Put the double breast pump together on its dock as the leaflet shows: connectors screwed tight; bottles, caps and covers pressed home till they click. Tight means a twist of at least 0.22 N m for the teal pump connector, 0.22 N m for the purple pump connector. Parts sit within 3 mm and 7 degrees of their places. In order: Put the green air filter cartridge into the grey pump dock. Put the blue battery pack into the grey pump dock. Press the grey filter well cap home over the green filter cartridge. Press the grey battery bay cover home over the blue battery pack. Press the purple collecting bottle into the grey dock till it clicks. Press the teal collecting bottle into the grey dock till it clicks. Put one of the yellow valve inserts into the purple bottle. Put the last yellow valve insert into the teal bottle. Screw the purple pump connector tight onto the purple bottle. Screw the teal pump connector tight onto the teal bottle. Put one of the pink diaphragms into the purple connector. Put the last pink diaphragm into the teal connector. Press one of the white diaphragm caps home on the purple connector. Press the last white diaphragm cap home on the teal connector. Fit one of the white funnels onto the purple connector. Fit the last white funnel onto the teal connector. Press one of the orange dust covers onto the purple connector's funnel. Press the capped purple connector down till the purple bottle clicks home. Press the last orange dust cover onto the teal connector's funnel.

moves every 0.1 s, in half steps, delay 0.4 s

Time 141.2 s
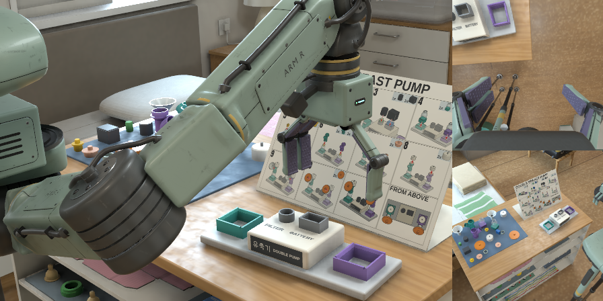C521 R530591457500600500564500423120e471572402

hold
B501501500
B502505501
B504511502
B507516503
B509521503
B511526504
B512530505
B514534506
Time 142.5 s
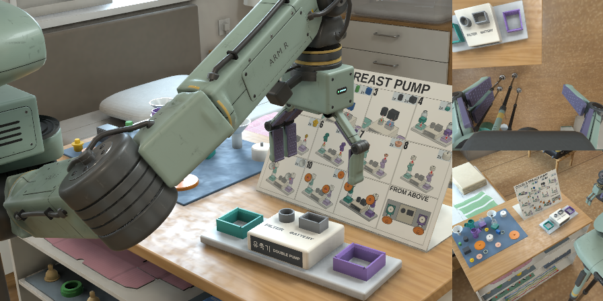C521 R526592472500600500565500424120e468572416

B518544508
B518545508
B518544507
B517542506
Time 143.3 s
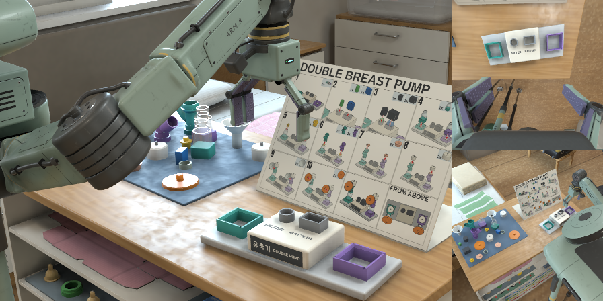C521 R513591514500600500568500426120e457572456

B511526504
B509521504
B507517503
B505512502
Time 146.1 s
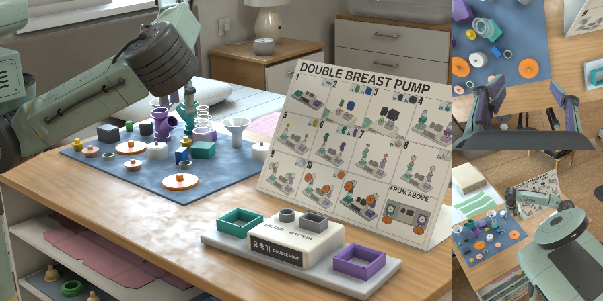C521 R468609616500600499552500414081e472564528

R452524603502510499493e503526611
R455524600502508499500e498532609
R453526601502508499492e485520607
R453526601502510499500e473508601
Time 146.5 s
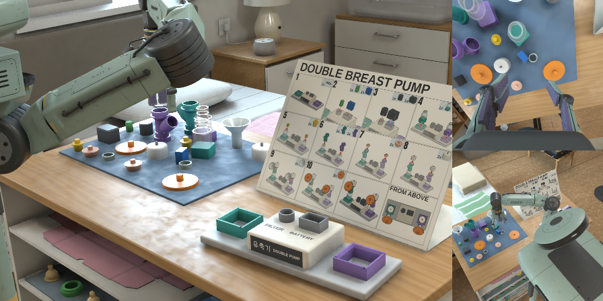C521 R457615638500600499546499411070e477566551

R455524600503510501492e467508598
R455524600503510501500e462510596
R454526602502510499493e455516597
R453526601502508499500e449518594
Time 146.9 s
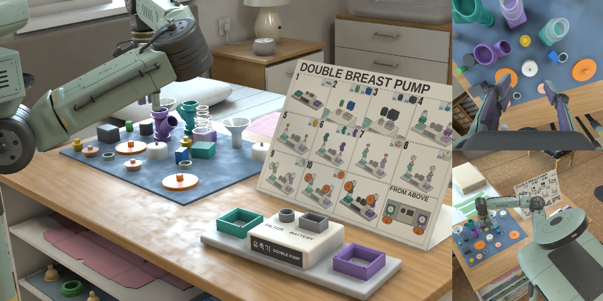C521 R447620660500600499540499408060e475571575

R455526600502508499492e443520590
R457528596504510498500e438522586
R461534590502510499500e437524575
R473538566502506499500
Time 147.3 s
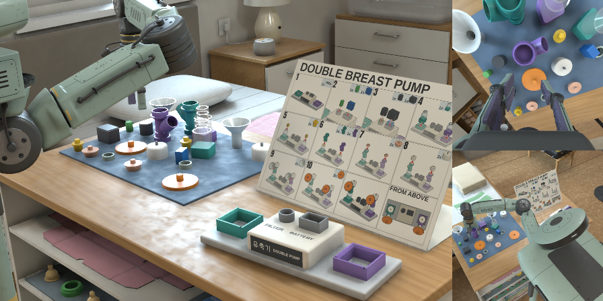C521 R437625681500600499532499405048e467573597

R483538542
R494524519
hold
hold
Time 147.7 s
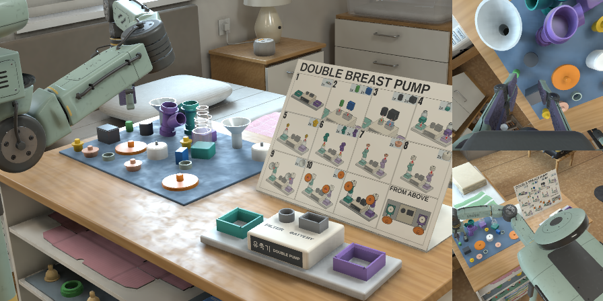C521 R427632701500600499526499403040e453578616

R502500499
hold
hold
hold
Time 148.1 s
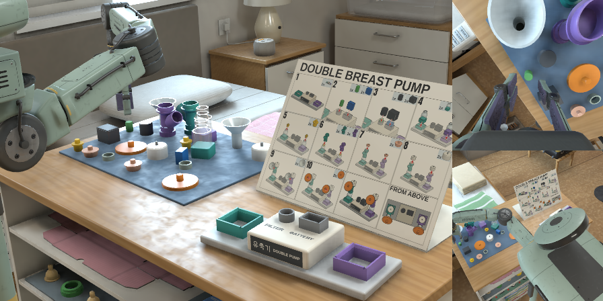C521 R425637707500600499525499403040e449581620

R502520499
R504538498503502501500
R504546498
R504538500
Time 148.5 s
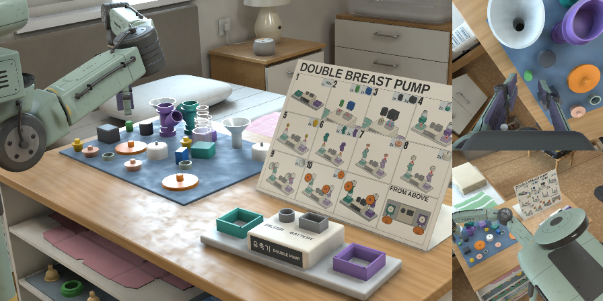C521 R425637707500600500525500403040e450581620

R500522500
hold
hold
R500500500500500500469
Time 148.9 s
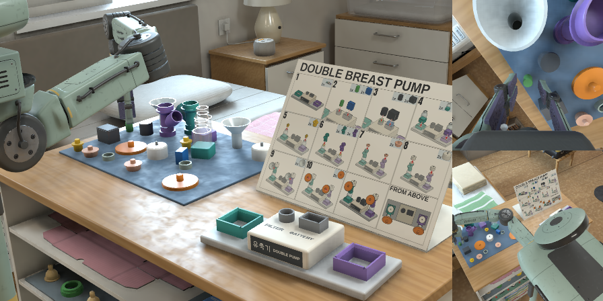C521 R425644706500600501524501403040e452584619

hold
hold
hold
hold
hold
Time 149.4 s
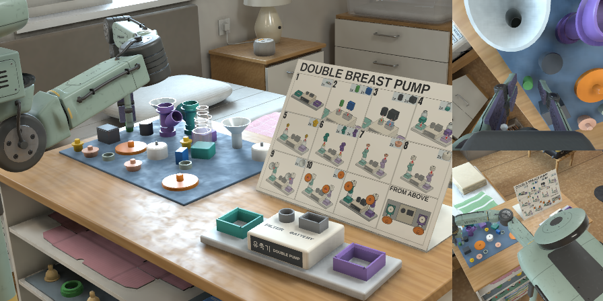C521 R425646706500600501524501403040e452586619

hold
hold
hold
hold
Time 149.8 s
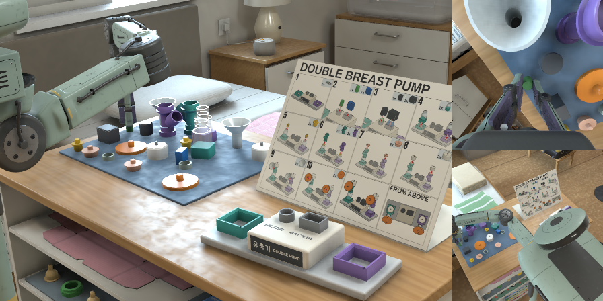C521 R425646706500600501524501403018e452586619

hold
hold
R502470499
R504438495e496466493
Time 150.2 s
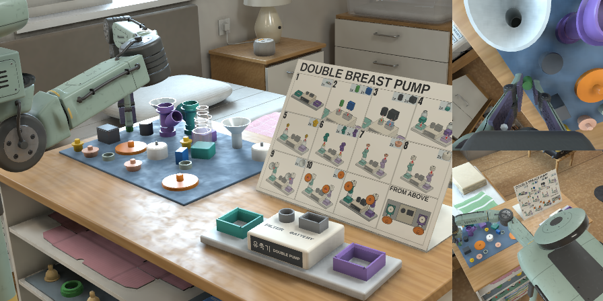C521 R425646706500600501524501403018e452586619

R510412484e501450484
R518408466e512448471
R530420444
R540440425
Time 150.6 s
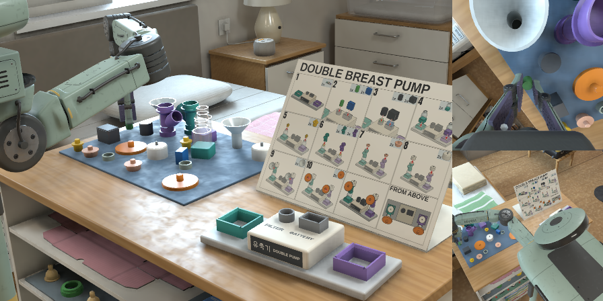C521 R426642706500600501524501403017e452585619

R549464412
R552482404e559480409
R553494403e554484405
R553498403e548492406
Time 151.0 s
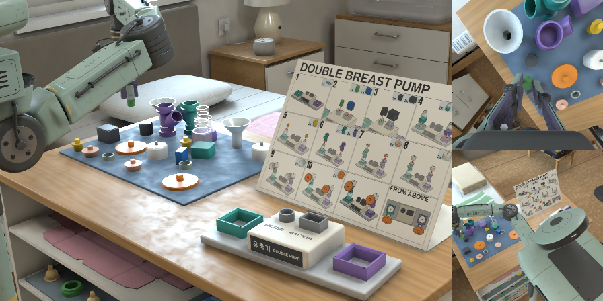C521 R430624697500600502524501403017e455575613

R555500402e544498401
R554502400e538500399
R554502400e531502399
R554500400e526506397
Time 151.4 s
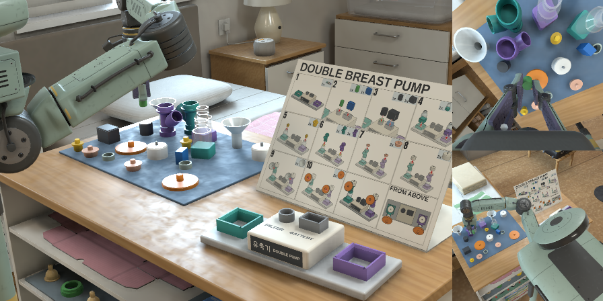C521 R441620677500600502524502403017e468570593

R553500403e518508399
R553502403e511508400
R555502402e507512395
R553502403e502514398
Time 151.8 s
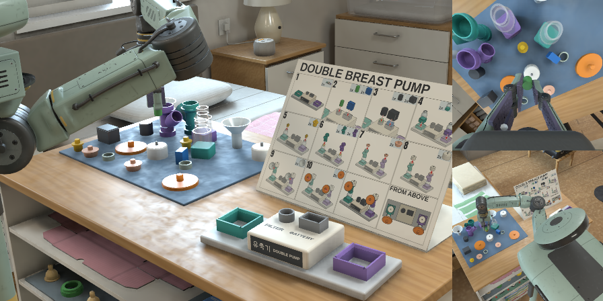C521 R453620656500600502524501403017e476570571

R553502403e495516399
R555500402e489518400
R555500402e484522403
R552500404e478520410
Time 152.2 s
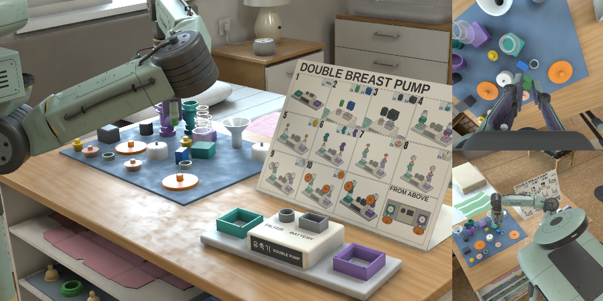C521 R464620636500600502524501403017e479572549

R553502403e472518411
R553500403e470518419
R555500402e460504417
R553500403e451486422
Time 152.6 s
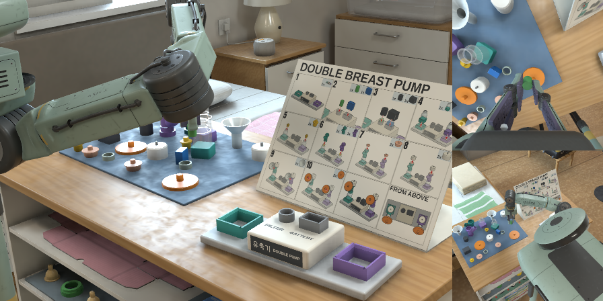C521 R476620615500600502524502403017e477576528

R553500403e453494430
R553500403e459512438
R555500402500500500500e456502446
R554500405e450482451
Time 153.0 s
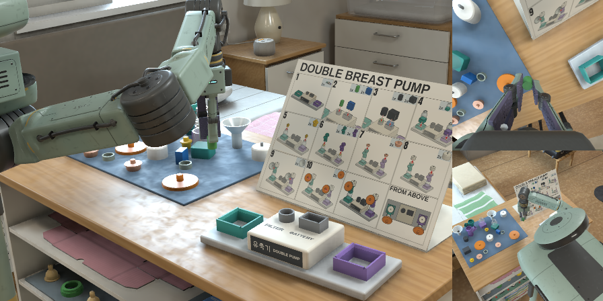C521 R487620594500600501524501403017e470579509

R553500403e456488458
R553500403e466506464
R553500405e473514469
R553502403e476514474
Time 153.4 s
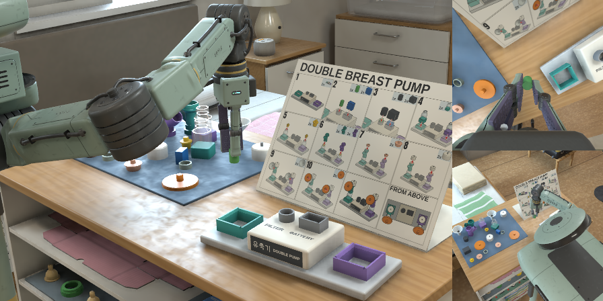C521 R499620573499600502525502403017e460579495

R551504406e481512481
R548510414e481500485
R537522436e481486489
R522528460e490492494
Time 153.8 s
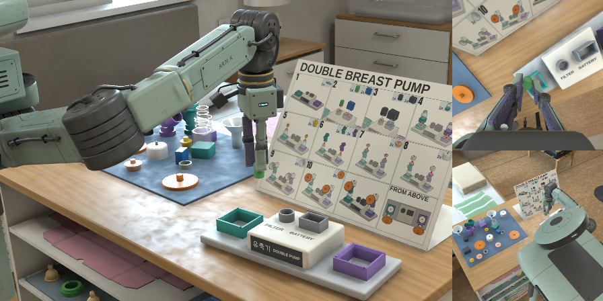C521 R510620552499600502525502403017e452579487

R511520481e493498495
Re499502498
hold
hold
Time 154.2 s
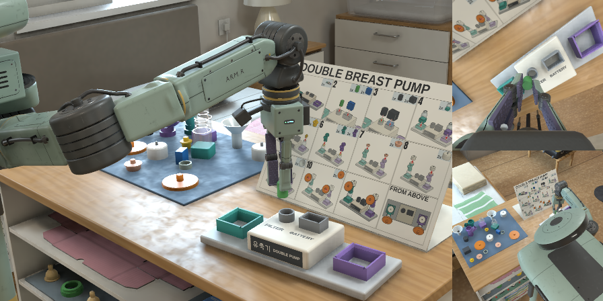C521 R519624536499600502524502403017e448579484

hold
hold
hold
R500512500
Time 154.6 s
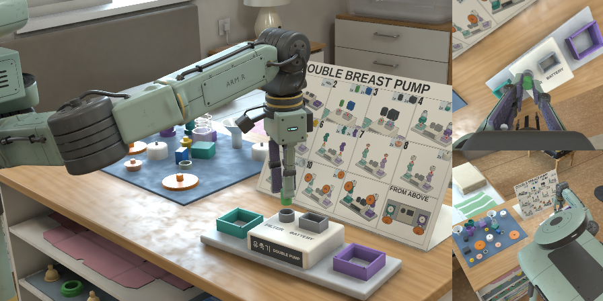C521 R520625535500600501525501403017e447580483

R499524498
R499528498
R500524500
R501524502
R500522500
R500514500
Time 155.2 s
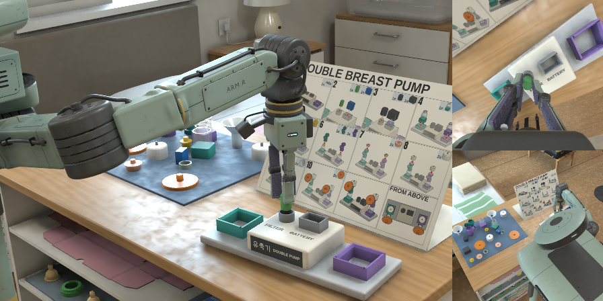C521 R520629534500600501524501403017e447581482

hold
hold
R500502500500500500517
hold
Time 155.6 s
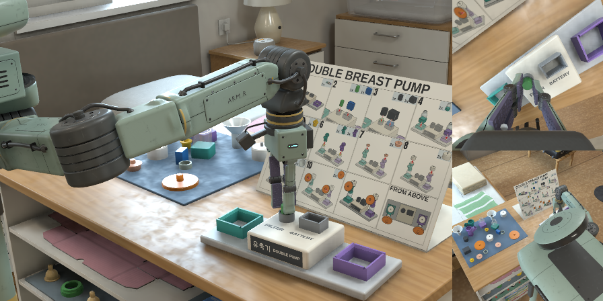C521 R520633534500600501524501403017e447584482

hold
hold
hold
hold
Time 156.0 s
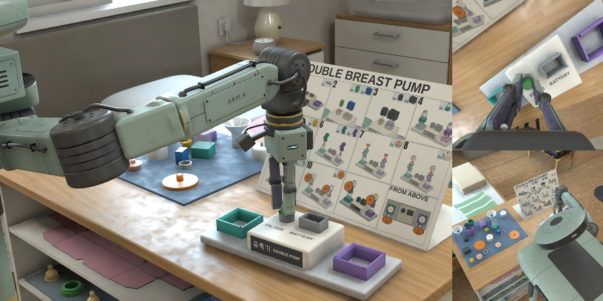C521 R520634534500600501524501403022e447584482

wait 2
R499470503e501480506
R495442512500496500500e501466511
R477444543500488500500e505468513
R461464576500480500500e511476517
